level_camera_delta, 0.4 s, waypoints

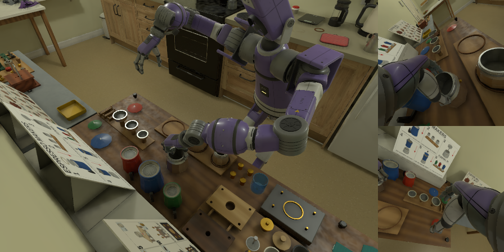R -177 527 927, 0 100 0, -81 -1 -59, 80, tips 15 -1 125, 24 94 126, 6 94 125, -10 41 66. L -53 751 609, 0 100 0, 85 0 -53, 70, tips 15 -4 125, 24 -89 126, 6 -89 125, -10 -40 66. Base. Camera 832, 0 70 72, 100 0 0

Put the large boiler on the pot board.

R500500500500500500501t500500500i500500500m500500500r500500499 L499483502500500500483t501477498i499512499m500513498r500500496 B500500500
